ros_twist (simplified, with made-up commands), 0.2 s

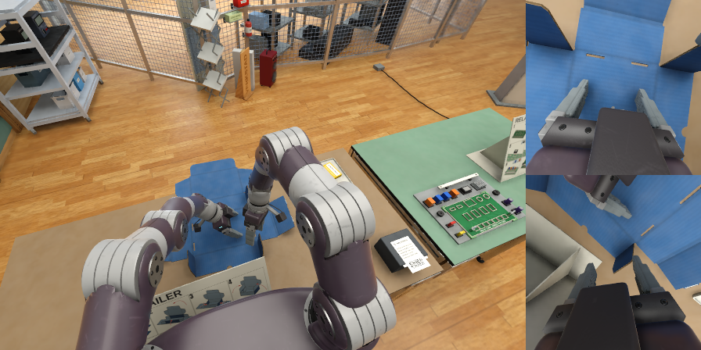R 393 -107 113, -25 18 -95, 72 -62 -31, 67. L 500 -57 20, -3 -53 -85, -100 6 0, 87. Base. Camera 12 -23 905, 61 -18 -77, -29 -96 0

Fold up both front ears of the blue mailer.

right_twist: {linear: {x: -0.012, y: -0.031, z: 0.008}, angular: {x: -0.04, y: -0.26, z: 1.09}}
right_gripper: {position: 0.077}
left_twist: {linear: {x: 0.002, y: 0.002, z: -0.001}, angular: {x: 0.11, y: 0.00, z: 0.00}}
left_gripper: {position: 0.088}
cmd_vel: {linear: {x: 0.000, y: 0.000}, angular: {z: 0.00}}
